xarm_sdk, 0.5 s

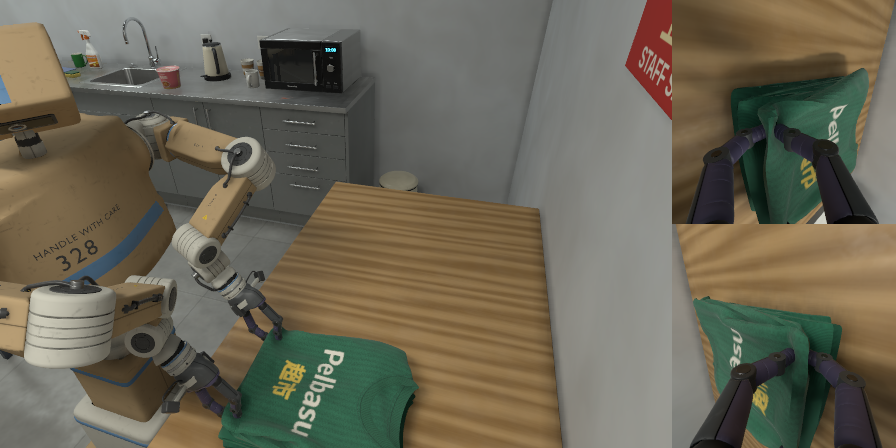R 403 -106 95, 60 2 -80, -80 -2 -60, 2, tips 0 6 142, 0 25 145. L 397 92 95, 60 1 -80, 80 1 60, 2, tips 0 -5 143, 0 -24 145. Base. Camera 756 -476 845, -28 78 -56, 95 32 -4
right.set_servo_cartesian([402.7, -106.3, 95.3, -143.2, 0.1, -88.6])
right.set_gripper_position(14)
right.move_thumb(0.0, 6.2, 142.5)
right.move_index(0.0, 24.8, 144.9)
left.set_servo_cartesian([397.3, 92.0, 94.7, 143.4, -0.1, 90.9])
left.set_gripper_position(16)
left.move_thumb(0.0, -4.7, 142.9)
left.move_index(0.0, -23.6, 144.5)
base.move(0.0, 0.0, 0.0)

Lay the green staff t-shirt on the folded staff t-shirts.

right.set_servo_cartesian([394.6, -106.6, 91.2, -143.9, 0.0, -88.6])
right.set_gripper_position(0)
right.move_thumb(0.0, 24.2, 128.5)
right.move_index(0.0, -11.2, 127.9)
left.set_servo_cartesian([389.7, 92.1, 91.3, 144.2, 0.0, 90.8])
left.set_gripper_position(0)
left.move_thumb(0.0, -24.7, 128.9)
left.move_index(0.0, 12.3, 127.6)
base.move(-0.1, -0.2, 0.0)
